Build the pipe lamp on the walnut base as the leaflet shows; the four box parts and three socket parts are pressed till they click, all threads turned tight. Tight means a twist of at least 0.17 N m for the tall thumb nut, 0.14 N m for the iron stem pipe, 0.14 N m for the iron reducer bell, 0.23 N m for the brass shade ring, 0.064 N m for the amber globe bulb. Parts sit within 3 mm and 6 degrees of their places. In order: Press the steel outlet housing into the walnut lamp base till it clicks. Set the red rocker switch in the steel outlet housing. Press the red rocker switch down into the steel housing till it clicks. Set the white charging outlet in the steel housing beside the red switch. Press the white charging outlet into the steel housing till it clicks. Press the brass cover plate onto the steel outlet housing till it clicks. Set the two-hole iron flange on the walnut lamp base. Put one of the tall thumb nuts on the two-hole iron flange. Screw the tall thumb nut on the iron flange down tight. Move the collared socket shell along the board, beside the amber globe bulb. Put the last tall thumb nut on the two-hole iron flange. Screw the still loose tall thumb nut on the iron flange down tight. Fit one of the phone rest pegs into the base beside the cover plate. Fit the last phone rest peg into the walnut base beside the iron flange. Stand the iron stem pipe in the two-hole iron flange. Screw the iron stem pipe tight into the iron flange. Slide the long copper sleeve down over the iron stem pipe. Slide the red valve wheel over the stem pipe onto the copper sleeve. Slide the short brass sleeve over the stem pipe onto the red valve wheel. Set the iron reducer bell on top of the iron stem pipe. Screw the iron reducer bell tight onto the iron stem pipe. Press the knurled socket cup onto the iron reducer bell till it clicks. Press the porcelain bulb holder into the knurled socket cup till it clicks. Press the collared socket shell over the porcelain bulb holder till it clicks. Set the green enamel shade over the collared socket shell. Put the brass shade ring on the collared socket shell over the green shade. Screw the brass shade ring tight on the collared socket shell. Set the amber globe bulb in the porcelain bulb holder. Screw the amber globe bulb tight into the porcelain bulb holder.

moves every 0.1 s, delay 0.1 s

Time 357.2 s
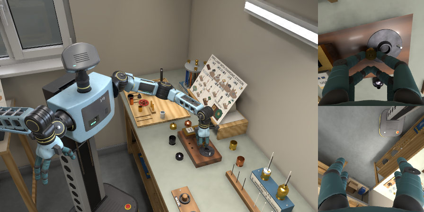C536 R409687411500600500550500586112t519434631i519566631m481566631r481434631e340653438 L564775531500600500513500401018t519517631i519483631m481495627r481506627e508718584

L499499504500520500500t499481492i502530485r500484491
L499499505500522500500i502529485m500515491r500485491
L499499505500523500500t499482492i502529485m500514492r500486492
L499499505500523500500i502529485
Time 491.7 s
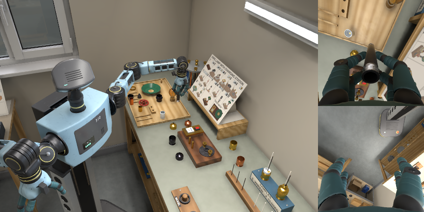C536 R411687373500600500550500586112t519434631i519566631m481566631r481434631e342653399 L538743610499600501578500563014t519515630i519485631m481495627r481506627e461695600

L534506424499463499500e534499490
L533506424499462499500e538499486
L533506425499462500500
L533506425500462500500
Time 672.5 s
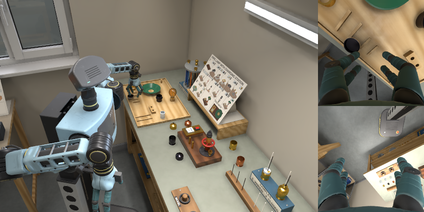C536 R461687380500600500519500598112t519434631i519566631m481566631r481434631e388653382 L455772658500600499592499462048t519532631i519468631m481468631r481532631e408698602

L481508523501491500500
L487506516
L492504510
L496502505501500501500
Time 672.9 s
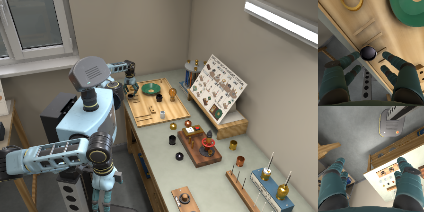C536 R461687380500600500519500598112t519434631i519566631m481566631r481434631e388653382 L448775666501600499596499472048t519532631i519468631m481468631r481532631e410700603

hold
hold
hold
hold
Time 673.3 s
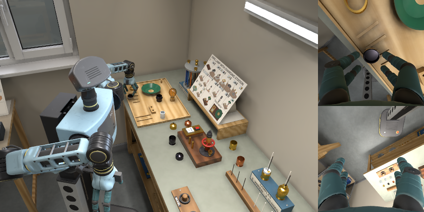C536 R461687380500600500519500598112t519434631i519566631m481566631r481434631e388653382 L448776667500600500596500472048t519532631i519468631m481468631r481532631e411700603

hold
L501500499
L502500499
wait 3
L500507499t500498500i500502500m500501500r500499500
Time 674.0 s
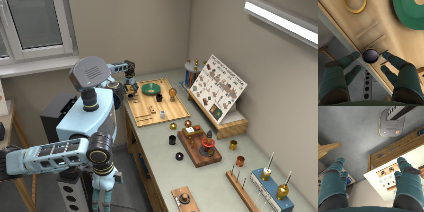C536 R461687380500600500519500598112t519434631i519566631m481566631r481434631e388653382 L448776667500600500596500472048t519532631i519468631m481468631r481532631e411700603

L500515499t500496500i500506500m500506499r500494499
L500521499t500499500i500501500m500501500r500499500
L500521499t500494499i500509499m500510498r500490498
L500515499501499500500t500501500i500499500m500499500r500502500
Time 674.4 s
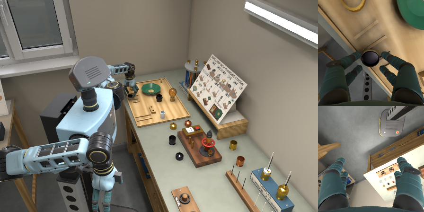C536 R461687380500600500519500598112t519434631i519566631m481566631r481434631e388653382 L448781667500600499596500472043t519530631i519471631m481471631r481529631e412701604

L500509499e500507499
Lm500495501
L500501499500500500500
hold
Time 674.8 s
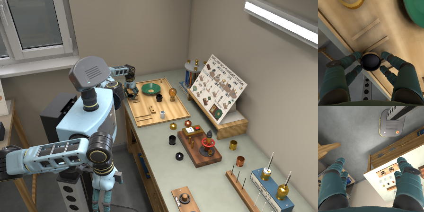C536 R461687380500600500519500598112t519434631i519566631m481566631r481434631e388653382 L448784667500600500596500472044t519530631i519470631m481470631r481530631e412704604

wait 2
Lt500488500i500511500m500512500r500489500
hold
Lt500492500i500508500m500508500r500492500
Lt500498499i500506499m500506498r500494499
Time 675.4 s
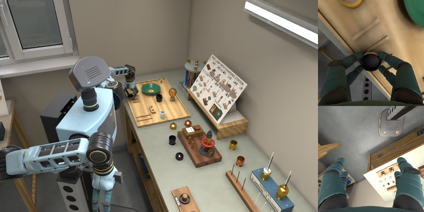C536 R461687380500600500519500598112t519434631i519566631m481566631r481434631e388653382 L448784667500600500596500472031t519523631i519476631m481476632r481524631e413704604

Lt500492497i500515495m500516494r500485495
Lt500486494i500524490m500524490r500476491
Li500522491r500477491
Lm500521492
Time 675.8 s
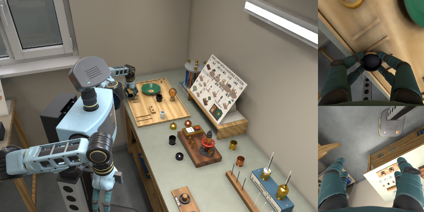C536 R461687380500600500519500598112t519434631i519566631m481566631r481434631e388653382 L448784667500600500596500472026t519521630i519479630m481478631r481523631e413704604

L500495499t499488496
L500487499
L504479494
L511473486
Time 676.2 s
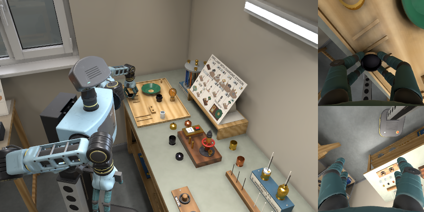C536 R461687380500600500519500598112t519434631i519566631m481566631r481434631e388653382 L448781666500600500596500472026t520521630i519479630m481478630r481523631e412702604

L521470473
L532468462e487484494
L540469451e488485494
L547472444e492487496
